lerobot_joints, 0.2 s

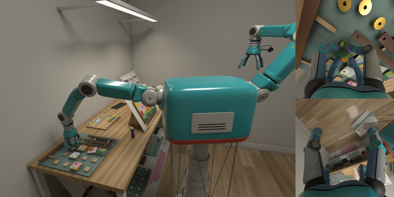R joints 17 146 1 106 -31 93 105, 279 -396 465, 0 0 -100, 0 100 0, 126, tips 0 -73 123, 72 0 123, 0 72 123, -72 0 123. L joints -9 108 -66 69 -22 42 -95, 93 790 36, -1 0 -100, 90 -45 0, 37, tips 0 24 122, 27 0 123, 0 -26 123, -26 0 123. Torso joints 518. Base. Camera -758 287 654, 94 1 -35, -1 -100 -4
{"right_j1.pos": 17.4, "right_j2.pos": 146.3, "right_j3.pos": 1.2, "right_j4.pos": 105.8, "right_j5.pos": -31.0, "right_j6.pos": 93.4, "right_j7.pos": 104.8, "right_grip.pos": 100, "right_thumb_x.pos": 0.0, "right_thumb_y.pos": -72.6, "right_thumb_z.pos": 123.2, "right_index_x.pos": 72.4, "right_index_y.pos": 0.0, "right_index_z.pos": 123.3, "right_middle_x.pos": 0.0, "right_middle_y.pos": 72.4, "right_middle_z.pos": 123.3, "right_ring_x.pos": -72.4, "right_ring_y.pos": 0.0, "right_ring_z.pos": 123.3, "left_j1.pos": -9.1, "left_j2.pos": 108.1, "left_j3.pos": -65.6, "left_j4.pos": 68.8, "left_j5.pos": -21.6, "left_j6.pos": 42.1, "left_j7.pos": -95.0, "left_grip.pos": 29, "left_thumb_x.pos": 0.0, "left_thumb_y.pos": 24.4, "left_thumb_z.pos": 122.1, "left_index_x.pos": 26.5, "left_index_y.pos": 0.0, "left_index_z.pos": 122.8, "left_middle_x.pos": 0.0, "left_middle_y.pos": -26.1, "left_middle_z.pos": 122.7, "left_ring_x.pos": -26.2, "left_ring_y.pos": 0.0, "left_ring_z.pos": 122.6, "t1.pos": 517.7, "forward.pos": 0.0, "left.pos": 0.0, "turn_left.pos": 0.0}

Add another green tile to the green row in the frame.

{"right_j1.pos": 17.4, "right_j2.pos": 146.3, "right_j3.pos": 1.2, "right_j4.pos": 105.7, "right_j5.pos": -31.1, "right_j6.pos": 93.4, "right_j7.pos": 104.8, "right_grip.pos": 100, "right_thumb_x.pos": 0.0, "right_thumb_y.pos": -72.5, "right_thumb_z.pos": 123.2, "right_index_x.pos": 72.3, "right_index_y.pos": 0.0, "right_index_z.pos": 123.3, "right_middle_x.pos": 0.0, "right_middle_y.pos": 72.3, "right_middle_z.pos": 123.3, "right_ring_x.pos": -72.3, "right_ring_y.pos": 0.0, "right_ring_z.pos": 123.3, "left_j1.pos": -9.7, "left_j2.pos": 111.1, "left_j3.pos": -65.9, "left_j4.pos": 70.5, "left_j5.pos": -19.3, "left_j6.pos": 43.0, "left_j7.pos": -96.1, "left_grip.pos": 18, "left_thumb_x.pos": 0.0, "left_thumb_y.pos": 20.7, "left_thumb_z.pos": 121.1, "left_index_x.pos": 18.5, "left_index_y.pos": 0.0, "left_index_z.pos": 119.5, "left_middle_x.pos": 0.0, "left_middle_y.pos": -17.2, "left_middle_z.pos": 119.8, "left_ring_x.pos": -16.7, "left_ring_y.pos": 0.0, "left_ring_z.pos": 119.7, "t1.pos": 517.7, "forward.pos": -0.3, "left.pos": 0.0, "turn_left.pos": 0.0}
